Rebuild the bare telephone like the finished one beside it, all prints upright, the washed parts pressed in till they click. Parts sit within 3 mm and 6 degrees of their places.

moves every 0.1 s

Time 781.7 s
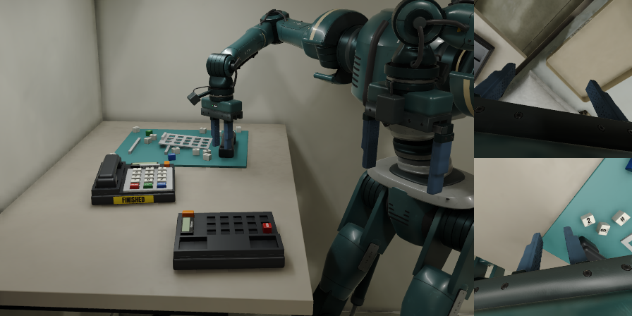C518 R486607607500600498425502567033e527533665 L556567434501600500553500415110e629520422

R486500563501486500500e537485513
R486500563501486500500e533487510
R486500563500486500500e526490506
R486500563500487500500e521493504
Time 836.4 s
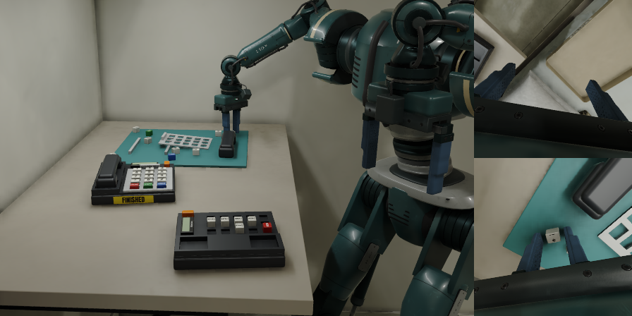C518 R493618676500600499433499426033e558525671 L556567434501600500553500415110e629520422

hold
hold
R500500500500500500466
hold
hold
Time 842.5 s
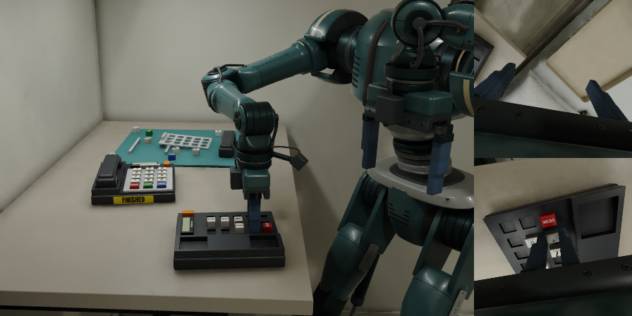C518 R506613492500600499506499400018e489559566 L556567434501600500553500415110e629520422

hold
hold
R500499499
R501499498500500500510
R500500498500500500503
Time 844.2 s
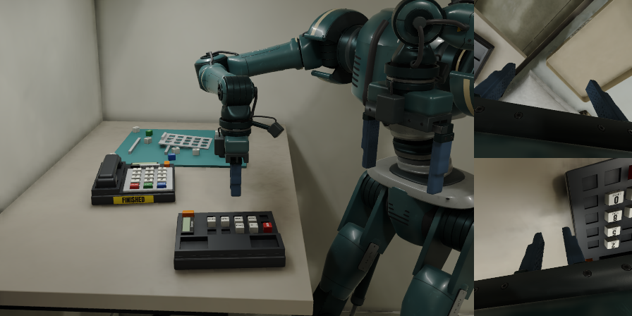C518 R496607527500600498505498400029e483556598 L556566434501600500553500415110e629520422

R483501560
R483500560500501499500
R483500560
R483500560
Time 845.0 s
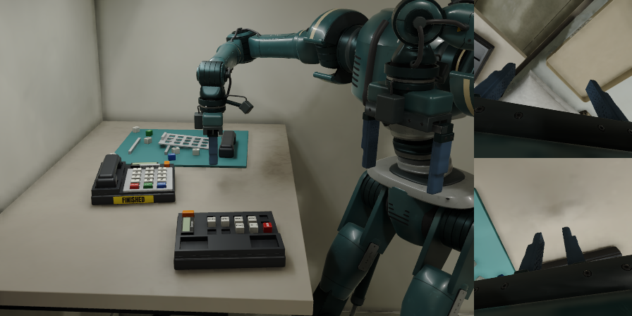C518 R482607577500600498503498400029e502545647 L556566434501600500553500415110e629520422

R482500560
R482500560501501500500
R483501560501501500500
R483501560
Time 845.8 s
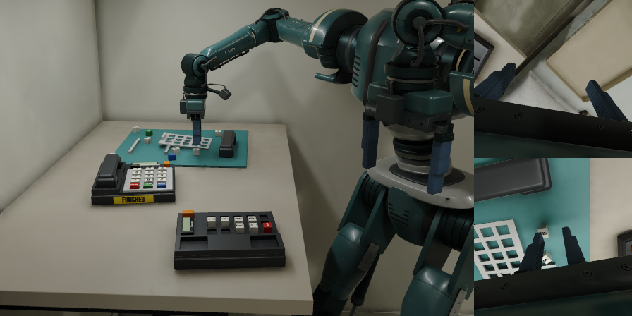C518 R469610624500600498501498400029e527532665 L556567434501600500553500415110e629520422

R495512519
R498508508
hold
hold
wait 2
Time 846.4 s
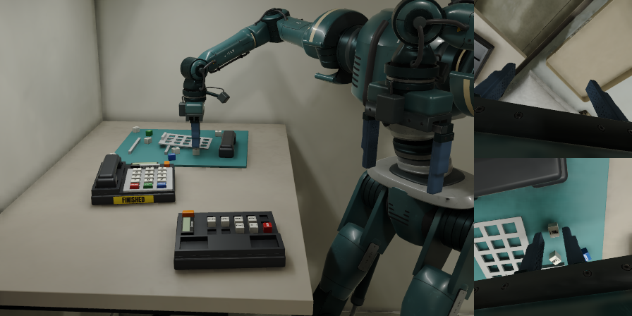C518 R468612627500600499501499400029e528532666 L556566434501600500553500415110e629520422

hold
R500500499
hold
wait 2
R499508499
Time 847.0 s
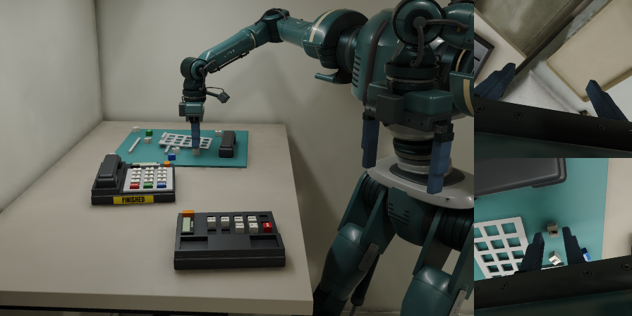C518 R468612627500600499501499400029e527532666 L556566434501600500553500415110e629520422

R499515499500501500500
R499515499
R500509500
hold
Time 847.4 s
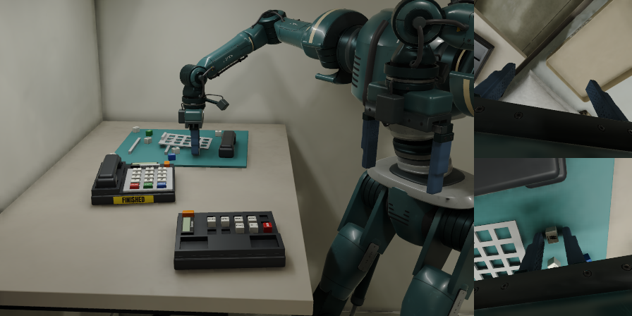C518 R467618626500600499500499400029e525533665 L556566434501600500553500415110e629520422

hold
R500500500500500500470
hold
hold
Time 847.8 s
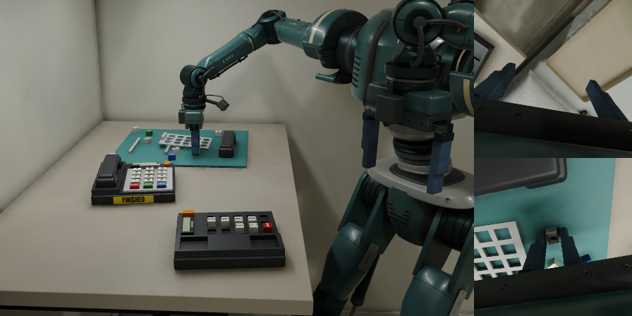C518 R467618626500600499500499400018e525533665 L556566434501600500553500415110e629520422

hold
hold
hold
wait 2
R500488500
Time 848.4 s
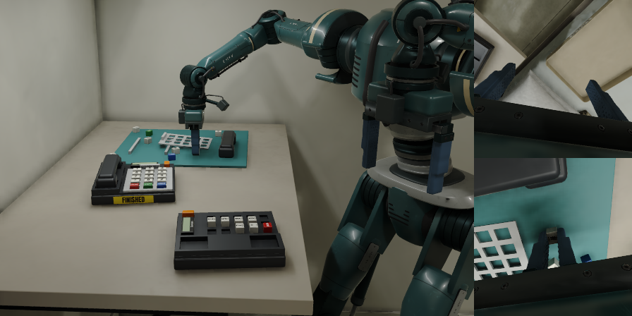C518 R468618626500600499500499400014e525533665 L556566434501600500553500415110e629520422

R500476498
R504471486500505500500
R509475471500510500500
R514484456500514499500
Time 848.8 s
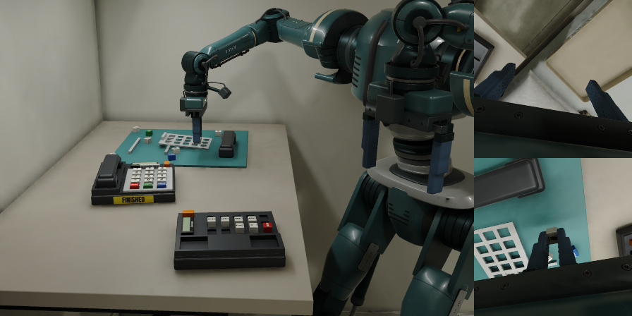C518 R470607619500600499491499400014e527532665 L556566434501600500553500415110e629520422

R517491446500517499500
R518497442500520500500
R519499441500522500500
R519500440500524500500
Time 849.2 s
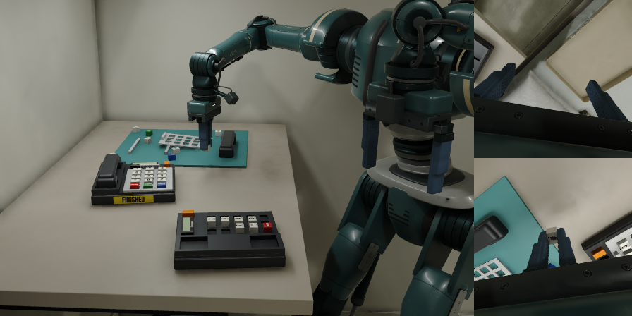C518 R477605597500600499466499406014e517537660 L556566434501600500553500415110e629520422

R519500441500525500500
R519501441500526500500e461519464
R518500441500527500500
R518500441500527500500
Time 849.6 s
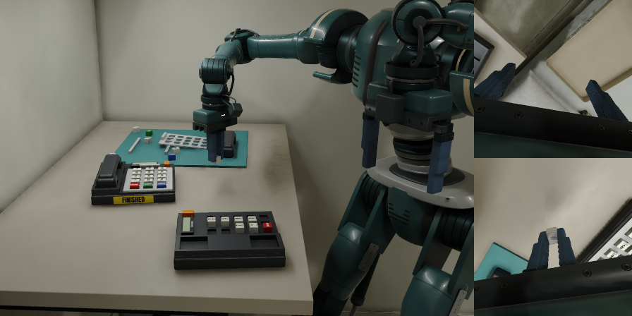C518 R485605569500600499431499428014e500545646 L556566434501600500553500415110e629520422

R519501441500527499500
R519500441500527500500
R518499441500526500500
R519500441499524500500e481513439
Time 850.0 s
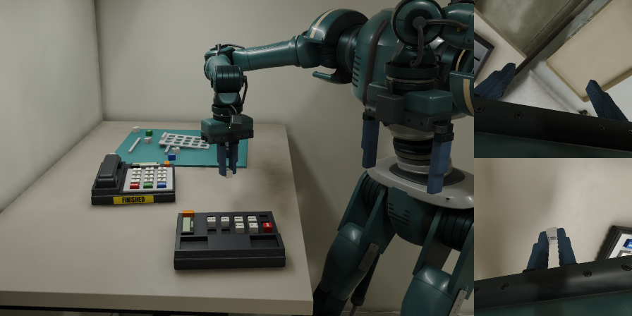C518 R493605544501600499409500458014e488554623 L556566434501600500553500415110e629520422

R519500441499523500500e486511438
R519500441500521501500e491509436
R518501442500519500500e496507438
R517502447499515500500e501505445
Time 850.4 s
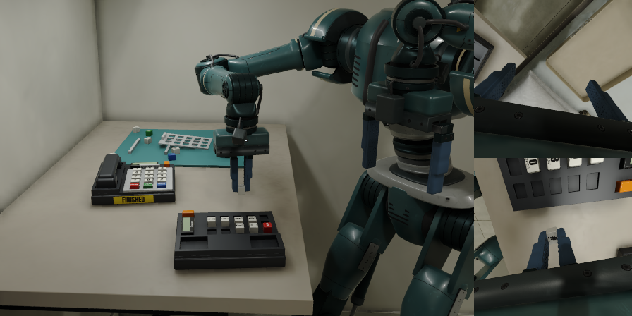C518 R500605523500600500401500483014e483557596 L556567434501600500553500415110e629520422

R515504454499512500500e505507453
R511507467
R507508479
R503505490
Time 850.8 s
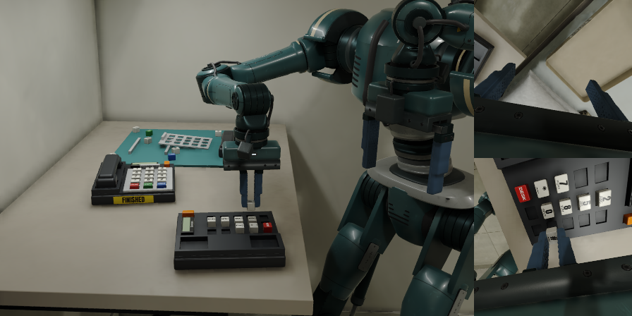C518 R505608507501600499400500493014e485560581 L556567434501600500553500415110e629520422

hold
hold
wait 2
R500506501
R500511501
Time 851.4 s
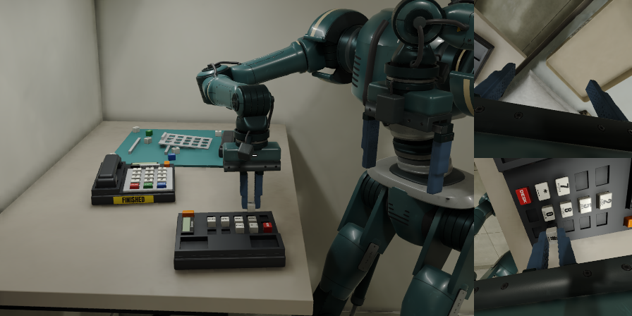C518 R505609507500600499400500493014e485560580 L556566434501600500553500415110e629520422

R500512501
R500510500
R500511500
R500513501
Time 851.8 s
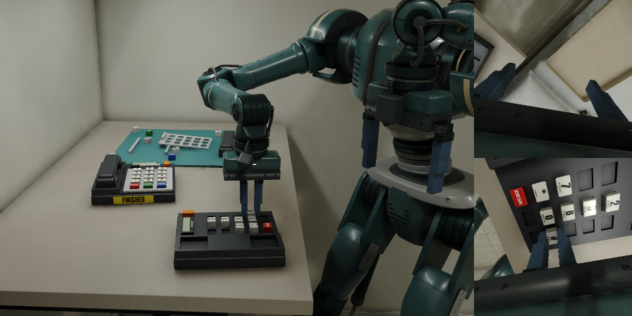C518 R505613507500600499400500493014e486562581 L556566434501600500553500415110e629520422

R500511500
R500512500
R500513500
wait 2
R500506500
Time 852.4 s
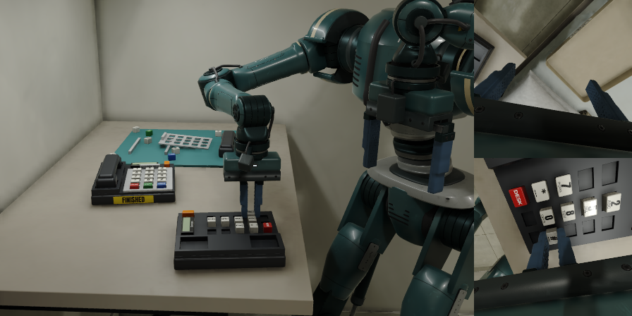C518 R505613507500600499400500493014e486562581 L556566435501600500553500415110e629520422

R500500500
R500499500
hold
hold
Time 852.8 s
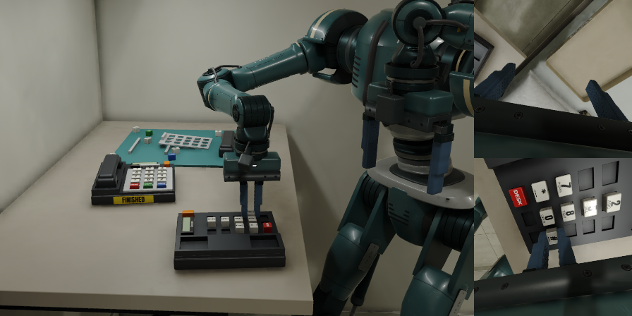C518 R505613507500600499400500493014e486562581 L556567434501600500553500415110e629520422

hold
R500499500500500500510
R500499500500500500505
hold
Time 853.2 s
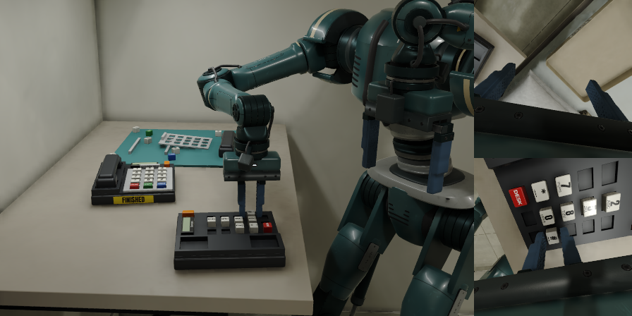C518 R504613507500600499400500493022e486562581 L556566434501600500553500415110e629520422

hold
R500498500
R500489500
R499481503500500500514
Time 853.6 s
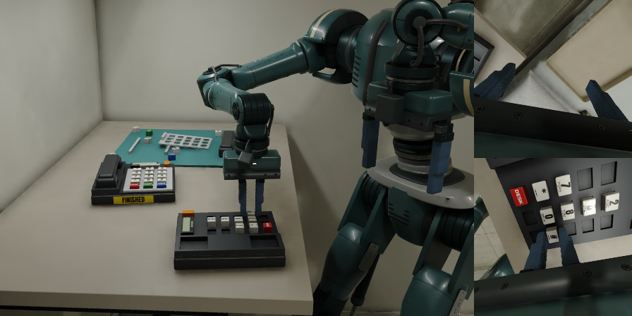C518 R505611507500600499400500493019e486561581 L556566434501600500553500415110e629520422

R491485517
R482493535500499500500
R474498549500498500500
R472500556500497500500
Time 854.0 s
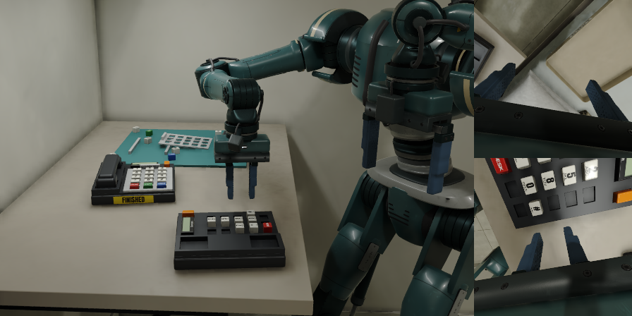C518 R500607517500600499400500492033e483558594 L556567434501600500553500415110e629520422

R471500559500497500500
R471500559501497499500
R471500558501497499500
R470501558500496500500
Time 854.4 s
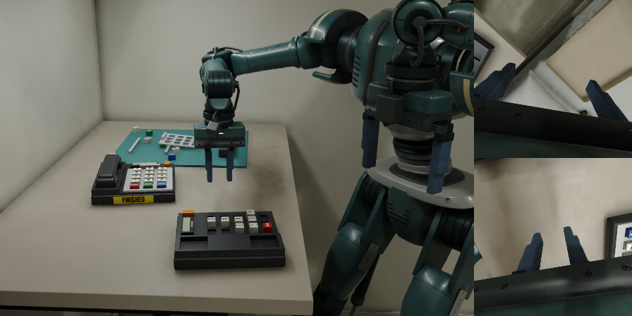C518 R486607545500600499401500487033e487554621 L556566434501600500553500415110e629520422

R470500558500496500500
R471500559501496500500
R471500558501496500500
R470500558500496500500
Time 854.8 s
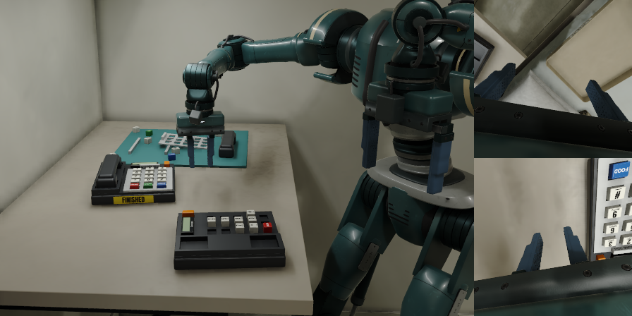C518 R474607569500600499402500481033e497548641 L556566434501600500553500415110e629520422

R470500559500497500500
R470500559500497500500
R470501559500497500500
R470502557500497500500
